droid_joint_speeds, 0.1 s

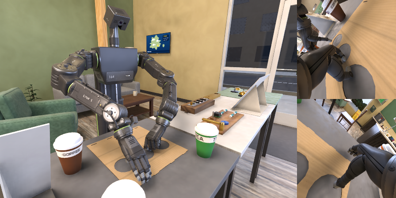R joints 77 33 -102 62 66 -36 38, 681 -220 29, 0 0 -100, 99 12 0, 81, tips 13 -15 101, 17 94 102, 3 94 103, -11 95 99, -23 92 83. L joints 69 1 -93 43 106 -43 -57, 590 -82 -3, 9 1 -100, -10 99 0, 10, tips 14 -23 90, 15 -54 91, 5 -37 57, -8 -34 52, -18 -33 47. Torso joints 740. Base. Camera 1048 -442 387, -78 57 -26, 59 81 0

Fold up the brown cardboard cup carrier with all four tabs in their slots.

[-0.05, -0.04, 0.00, -0.09, 0.01, 0.06, -0.04, 0.00, 0.000, 0.000, 0.000, 0.000, 0.000, 0.000, 0.000, 0.000, 0.000, 0.000, 0.000, 0.000, 0.000, 0.000, 0.000, 0.06, 0.04, 0.00, 0.09, -0.01, -0.03, 0.08, 1.00, 0.000, 0.000, 0.000, 0.000, 0.000, 0.000, 0.000, 0.000, -0.012, 0.000, -0.009, -0.006, -0.002, -0.010, -0.017, 0.000, 0.000, 0.000, 0.00]
